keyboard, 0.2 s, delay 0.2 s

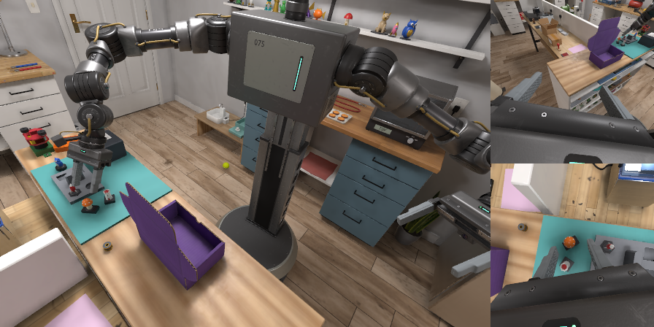R -428 533 498, -18 86 -48, -94 -2 33, 56. L 378 355 247, -88 42 -24, -19 17 97, 110. Base. Camera 1510, 6 63 77, 100 -9 0

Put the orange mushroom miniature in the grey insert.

R> d1 f1
